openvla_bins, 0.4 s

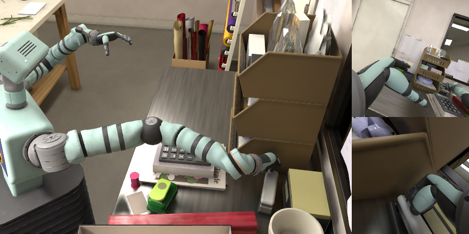R 314 176 1210, 38 59 71, 81 -59 5, 0, tips 18 37 67, 14 42 105, 5 36 63. L -226 -274 1449, 50 71 -50, -85 51 -12, 81, tips 13 10 103, 18 -89 104, 3 -89 105. Camera 951, 0 -78 -63

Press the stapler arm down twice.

129 115 117 128 128 128 0 128 128 128 129 127 128 128 128 128 128 128 128 128 128 128 255 128 128 128 128 128 128 128 128 128
